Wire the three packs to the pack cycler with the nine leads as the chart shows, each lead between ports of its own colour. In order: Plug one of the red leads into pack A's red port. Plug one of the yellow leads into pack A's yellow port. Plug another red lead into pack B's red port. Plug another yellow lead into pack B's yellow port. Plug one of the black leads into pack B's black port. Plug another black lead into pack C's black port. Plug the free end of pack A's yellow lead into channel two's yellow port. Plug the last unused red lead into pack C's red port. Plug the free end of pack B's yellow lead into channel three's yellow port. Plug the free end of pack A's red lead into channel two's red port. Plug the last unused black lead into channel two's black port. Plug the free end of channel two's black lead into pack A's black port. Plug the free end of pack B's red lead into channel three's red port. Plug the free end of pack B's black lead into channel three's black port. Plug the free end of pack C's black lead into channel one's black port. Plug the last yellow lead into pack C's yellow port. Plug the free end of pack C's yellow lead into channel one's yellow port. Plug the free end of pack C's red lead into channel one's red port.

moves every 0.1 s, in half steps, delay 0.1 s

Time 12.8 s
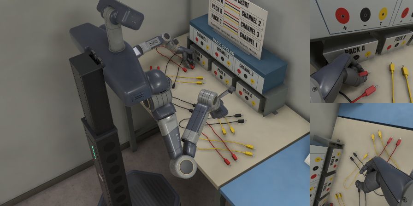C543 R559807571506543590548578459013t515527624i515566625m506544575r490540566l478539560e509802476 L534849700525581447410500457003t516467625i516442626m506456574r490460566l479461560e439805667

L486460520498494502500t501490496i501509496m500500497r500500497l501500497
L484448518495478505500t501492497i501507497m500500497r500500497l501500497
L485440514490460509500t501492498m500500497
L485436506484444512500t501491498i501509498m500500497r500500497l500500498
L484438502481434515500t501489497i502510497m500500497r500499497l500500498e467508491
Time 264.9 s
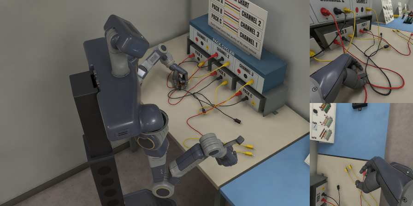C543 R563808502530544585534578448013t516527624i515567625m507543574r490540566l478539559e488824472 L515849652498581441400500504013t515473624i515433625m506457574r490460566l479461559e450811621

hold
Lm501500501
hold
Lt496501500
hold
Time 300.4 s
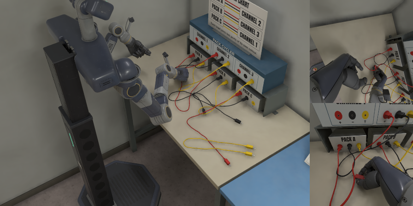C543 R516848677492581558599500513003t515533625i516559626m506544575r490540566l478539559e487816565 L472808682583543465516422440013t515473624i515433625m507456574r490460566l479461560e395824649

R500436455501514506500t502512496i502490496m500500497l501501497e498504484
R499432434502522510500t501514496i502487496m500500497r500500497
R503430425503526514500t501512496i502488496m500500497r500500497l501500498
R511432424504528516500t501515496i502485495m500500497r500500497l500500498
R527436422504532516500t502517494i503483493m500500497r500500497l500500498
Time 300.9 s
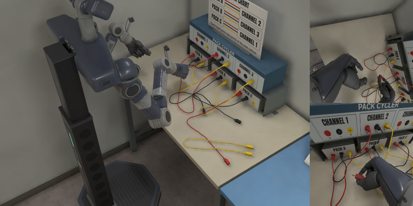C543 R516830664495579561600508498002t515534624i516558625m507544570r490540562l479540556e485817560 L472808682583543465516422440013t515473624i515433625m507456574r490460566l479461560e395824649

R546442422504534516500t503520493i504481492m500500497l500500498
R556446422506534517500t503522491i504479490m500500497r500501497l500501498e517494494
R560444423506536517500t503524490i503476489m500500497l500501498e526488496
R562444422506536517500m500500497l500501498e529486502
R560446423506536517500t504524490m500501498r500501499e531484503
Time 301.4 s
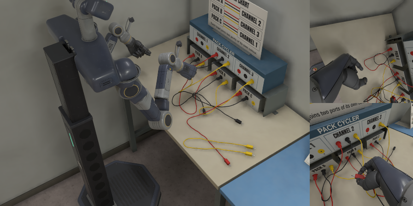C543 R531812640504575566590526465001t515535624i519558625m507544565r490541557l478541552e489816557 L472808682583543465516422440013t515473624i515433625m507456574r490460566l479461560e395824649

R562452428508534517500t504520492i501479491m500501498l500501499
R565458436507532515500t504522491i501477489r499501499
R570470447507530513500t505520492i502479490r499501499
R572480457507528511500t503513496i502487495
R574486463507526511500t502510497i500490496r500501499
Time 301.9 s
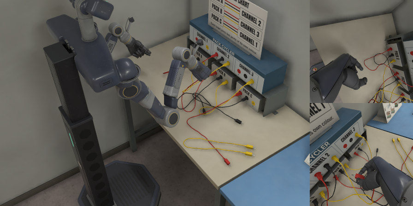C543 R547802624513572568573540444001t516535624i517558625m507545562r490542556l478542551e495812558 L472808681583543465516422440013t515473624i515433625m507456574r490460566l479461560e395824649

R576488464507526511500
R574488465507526511500e534472498
R572488465508524508500
R564494473508522506500
R549506491506518507500
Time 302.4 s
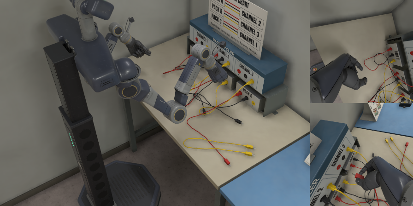C543 R569799614523569569553551432002t517534624i516558625m507545562r490543556l478542551e504805559 L472808681583543465516422440013t515473624i515433625m507456574r490460566l479461560e395824648

R525524521503512503500
R506540546
R503540551t500510497
R511528541
R521514528t500513496i502487496
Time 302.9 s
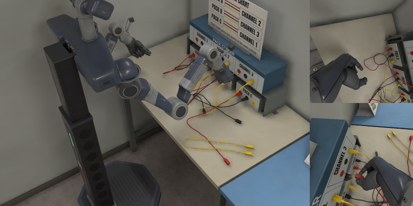C543 R577806621527568568544554429002t517534624i516558625m507545562r490543556l478542551e505804563 L472808682583543465516422440013t515473624i515433625m507456574r490460566l479461560e395824648

R523506519t501511496i502489496
R517502511t501511497
R507500505t501510497i502489496
hold
hold
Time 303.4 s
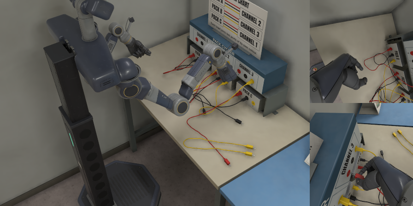C543 R582809626527568568545554429002t517534624i516558625m507545562r490543556l478542551e507801566 L472808681583544465516422440013t515473624i515433625m507456574r490460566l479461560e395824648

hold
hold
R500498498
hold
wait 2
R502496500497494505500
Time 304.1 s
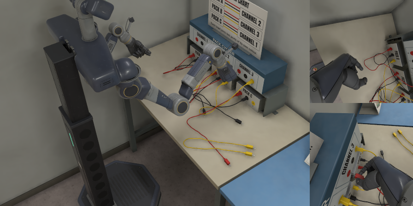C543 R582808626527568568545554429002t517534624i516558625m507545562r490543556l478542551e507801566 L472808681583543465516422440013t515473624i515433625m507456574r490460566l479461560e395824648

R509496502494488510500
R513496501494486512500
R511496502494488512500
R509496502
R507498505498498500500
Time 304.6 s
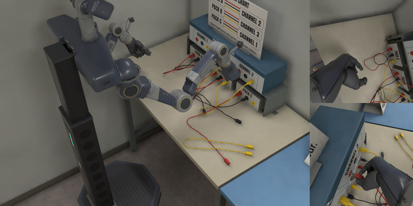C543 R584808627515572567547555431002t517534624i516558625m507545562r490543556l478542551e511795567 L472808682583543465516422440013t515473624i515433625m507456574r490460566l479461560e395824648

R507498505
R507498505500500500500
R505498503
hold
Rt501514496i502487496
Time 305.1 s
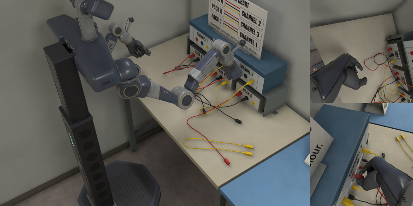C543 R586808628514573567547555430002t516534624i516558625m507545562r490543556l478542551e513793569 L472808681583543465516422440013t515473624i515433625m507456574r490460566l479461560e395824648

Rt501516494i502484494
Rt502518493i503482493
R500498500t503520492i504479491
Rt503522491i504477489
Rt503523491i504475489
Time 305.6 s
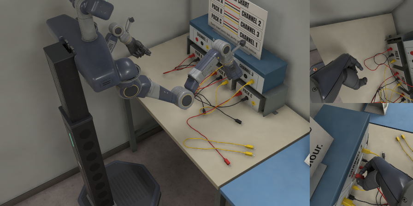C543 R586808628514573567547555430001t516536624i517559625m507545562r490543556l478542551e513793569 L472808681583543465516422440013t515473624i515433625m507456574r490460566l479461560e395824648

hold
hold
R499494506500512498500
R498494511500524498500
R501494514502526498500
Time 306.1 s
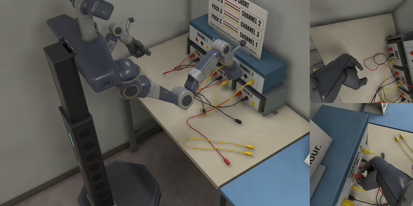C543 R586808628516574566544554428001t515536624i518558626m507545562r490543556l478542551e512793569 L472808681583544465516422440013t515473624i515433625m507456574r490460566l479461560e395824648

R505494513500524498500t505522491i503475488
R507494511500522498500
R508494508499522496500e507482513
R510492508t508522491i505476489e508484508
R512492508502504498500
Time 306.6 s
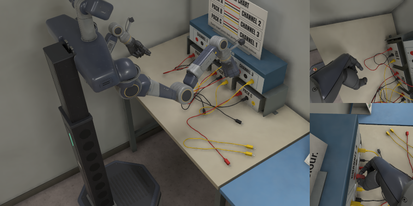C543 R587808629531574559527553420001t513536623i516559625m507545562r490543556l478542551e513790574 L471808681583543465516422440013t515473624i515433625m507456574r490460566l479461560e395824648

R512494509
R510494510
R510498510t511520492i505474489
R512500509
R514498507
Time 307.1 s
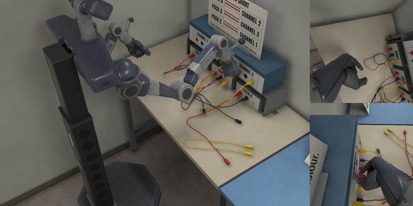C543 R588808630532575559525553419000t512538623i515560626m507545562r490543556l478542551e513789575 L471808681583543465515422440013t515473624i515433625m507456574r490460566l479461560e395824649

R513498505
R512494506
R509492504t512520492i505474488
R508492506
R509494510
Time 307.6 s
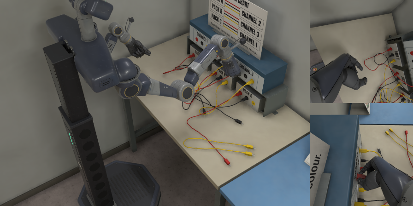C543 R589808630532574559525553419000t512537623i516560626m507545562r490543556l478542551e514788575 L471808681583543465516422440013t515473624i515433625m507456574r490460566l479461560e395824649

R509496510t512520492i505475489
R508498508
R503496503503490497500
R498496498504482499500
R492496494502482500500
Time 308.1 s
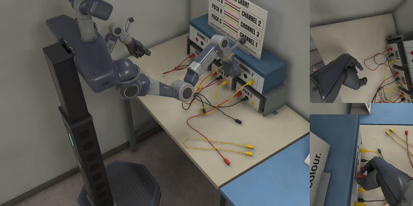C543 R589808630530574560528553420000t514537623i515560626m507545562r490543556l478542551e513789574 L471808681583543465516422440013t515473624i515433625m507456574r490460566l479461560e395824649

R488496492502484500500
R488494492502490500500
R490494494
hold
Rt503521492i505475489
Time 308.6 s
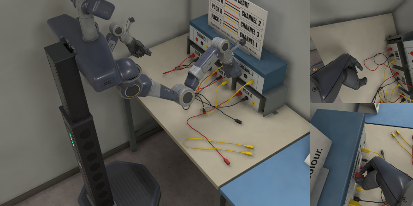C543 R588808630523573564537554425001t520536624i516559625m507545562r490543556l478542551e513792571 L472808682583544465516422440013t515473624i515433625m507456574r490460566l479461560e395824648

R495496497
hold
R495496497
R495496497500500500500
Rt501518493i504478491
Rt501508498i502491497
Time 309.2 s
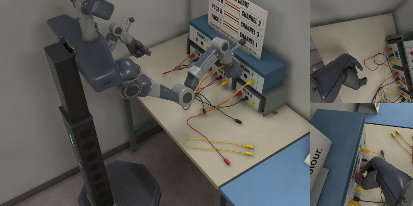C543 R588808630523573564537554425001t520536624i516559625m507545562r490543556l478542551e513792571 L472808682583544465516422440013t515473624i515433625m507456574r490460566l479461560e395824648

R493494495t500499500i500501500
R493494495t500498500i499502500
Rt500497500i499502500
Rt500496500i499502499
R498498498t498494500i499505499m500499504r500499504l500498503
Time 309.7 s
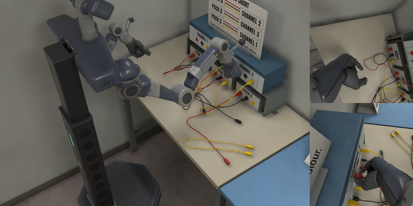C543 R587807629523573564537554425006t520533624i516563626m507545562r490543556l478542551e513792571 L472808681583543465516422440013t515473624i515433625m507456574r490460566l479461560e395824648

Rt497495500i499505499r500499503l500499503
Rt496496500m500499508r500498507l501498506
Ri500501500m500500504r500499504l500500503
Rt498499500i500499500l500500503
Rm499500502r500500502l500500502
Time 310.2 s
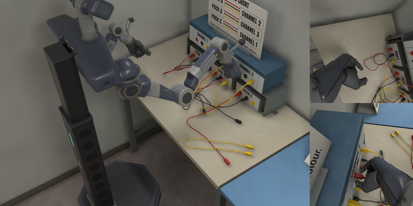C543 R587807629523573564537554425013t516527624i515568625m507544569r490541562l478540557e513792571 L472808681583543465516422440013t515473624i515433625m507456574r490460566l479461560e395824649

Rr500500502 L496498499
R496492493r500500502 L498498498
R493486487m500500502r500500502l501500501 L500500498
R489478478m500500502
R485468469502500500500m500500502
R466470459506498499500m500500502l500499501
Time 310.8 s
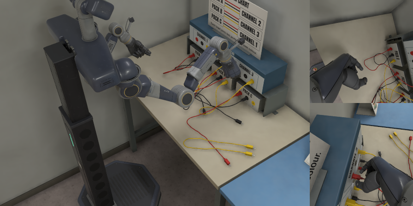C543 R585804626523573564537554425013t515527624i515567625m506543572r490541565l479540559e513792570 L472808681583543465516422440013t515473624i515433625m507456574r490460566l479461560e395824648

R442478454512494497500
R422486448518490496500
R409492443520488497500
R402496440520490499500e442562454
R398500439519490502500e436556455
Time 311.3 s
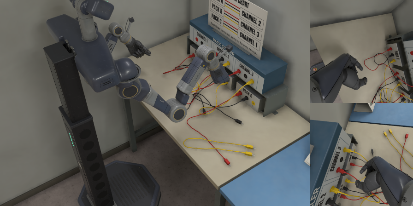C543 R566799613520562575544563436013t515527624i515567625m506543574r490541566l478539560e504806561 L472808681583543465516422440013t515473624i515433625m507456574r490460566l479461560e395824648

R396504440519488504500e428552461
R396508442519488504500
R401524443517488504500
R407540445516490507500
R424542456514492507500
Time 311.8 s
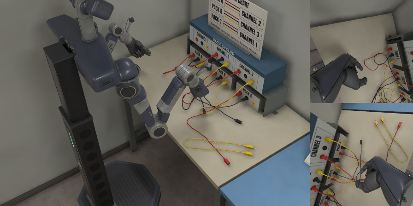C543 R538802597511549587547574452013t515527624i515567625m506543574r490541566l478539560e481820550 L472808681583543465516422440013t515473624i515433625m507456574r490460566l479461560e395824648

R446532469510492506500
R472518484505496503500
R491508496
R498502498
hold
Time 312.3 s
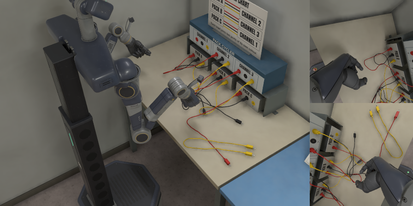C543 R528808592507543590547578459013t515527624i515567625m506543574r490541566l478539560e463825547 L472808681583543465516422440013t515473624i515433625m507456574r490460566l479461560e395824649

hold
B501495496
B502486487
B502474477
R506502490 B502463467
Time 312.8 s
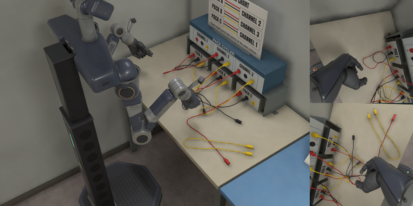C543 R530808587509544589546578457013t515527624i515567625m506543574r490541566l478539560e464825544 L476809678582543463514421440013t515473624i515433625m507456574r490460566l479461560e398824647

B502453458
B502446451
B502441447
B503439444
B503439443
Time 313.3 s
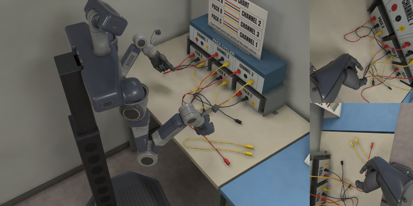C543 R545808540525543587537578450013t515527624i515567625m506543574r490541566l478539560e471825513 L508808639574544449503422438013t515473624i515433625m507456574r490460566l479461560e423824625

B502440445
B502444449
B502451455
B502459462
B502469471
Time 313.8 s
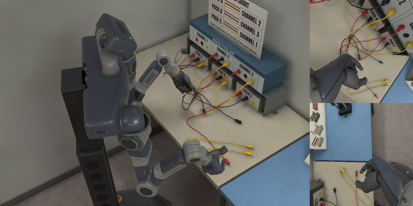C543 R550808487541543580527579444013t515527624i515567625m506543574r490541566l478539560e472825476 L533808592563544436491422438013t515473624i515433625m507456574r490460566l479461560e448824595

B501480482
B501491492
hold
hold
hold
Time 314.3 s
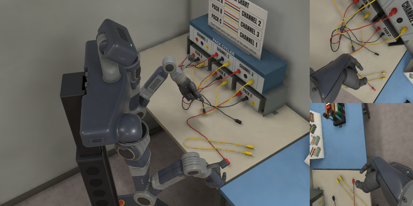C543 R549808476545543578524578443013t515527624i515567625m506543574r490541566l478539560e471825464 L537808581560543433488422439013t515473624i515433625m507456574r490460566l479461560e454824584

hold
hold
hold
hold
hold
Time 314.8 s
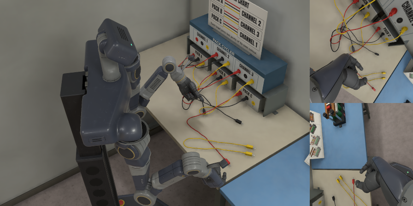C543 R550808476545543578524578443013t515527624i515567625m506543574r490541566l478539560e471825464 L537808581560544433488422439013t515473624i515433625m507456574r490460566l479461560e454824584

L495500503505508497500
L494502508513518493500
L494502518524530486500
L496502530530540481500
L496502536532544480500
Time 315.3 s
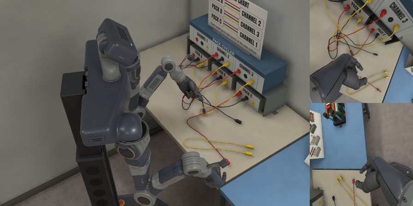C543 R550808476545543578524578443013t515527624i515567625m506543574r490541566l478539560e471825464 L536809585549550428467435432013t515473624i515433625m507456574r490460566l479461560e453824583

L494502538534544480500
L495504540534544478500
L495504542534546478500
L494502545534546478500
L493502543534544478500
